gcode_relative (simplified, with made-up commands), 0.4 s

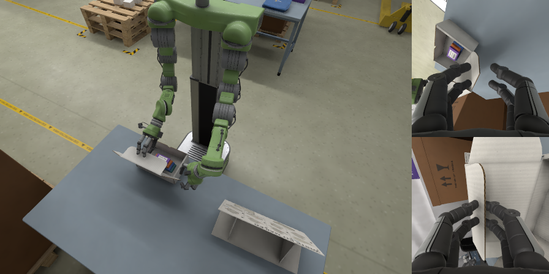R 586 -40 1028, 89 2 -46, -46 0 -89, 0, tips 18 -9 147, 18 6 146, -18 6 146, -18 -9 146. L 609 218 1039, 0 -49 -87, 80 53 -30, 34, tips 19 25 147, 18 -25 147, -18 -25 147, -18 25 147. Base. Camera 974 479 1959, -54 -25 -80, -45 89 2

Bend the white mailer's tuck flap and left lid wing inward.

T1 G91 G1 X-1.4 Y0.8 Z1.4 A0.0 B0.2 C0.5 S0.0
T2 G91 G1 X2.6 Y-7.3 Z-3.8 A-5.9 B-3.7 C-11.9 S34.2
